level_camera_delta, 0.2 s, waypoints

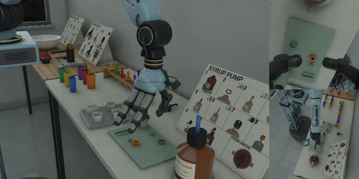R 60 422 849, 0 100 -1, -73 0 -68, 39, tips 0 -36 161, 30 121 160, 0 26 159, -30 125 157. Camera 576, 0 36 93, 100 0 0

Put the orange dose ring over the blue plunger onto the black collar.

R489513512501494500499t500504497i500504496m500502500r500500500
